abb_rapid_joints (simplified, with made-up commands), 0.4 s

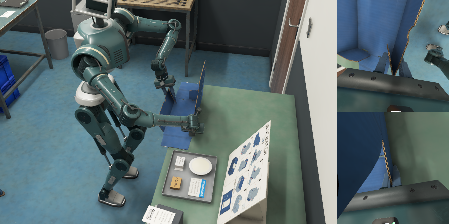R joints 62 35 -81 61 109 -63 -78, 542 -160 818, -4 57 -82, 100 3 -2, 2. L joints 77 29 -108 123 46 -80 14, 369 72 856, 35 0 -94, -94 -3 -35, 30. Torso joints 425. Base. Camera 710 -1486 2080, -17 74 -65, 98 22 -1
T_ROB_R: MoveAbsJ [62.4,34.9,-80.6,61.2,108.9,-63.3,-78.1], v10, fine, tool0;
T_ROB_R: g_MoveTo 2.4;
T_ROB_L: MoveAbsJ [76.8,28.7,-108.2,122.5,46.0,-80.1,14.2], v10, fine, tool0;
T_ROB_L: g_MoveTo 30.2;
Set_torso [424.8];
Set_base [0.0,0.0,0.0];

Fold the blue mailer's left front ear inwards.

T_ROB_R: MoveAbsJ [61.8,34.2,-81.0,60.3,108.3,-62.7,-78.6], v20, fine, tool0;
T_ROB_R: g_MoveTo 0.0;
T_ROB_L: MoveAbsJ [80.9,31.0,-101.6,128.6,53.8,-85.9,18.4], v150, fine, tool0;
T_ROB_L: g_MoveTo 36.1;
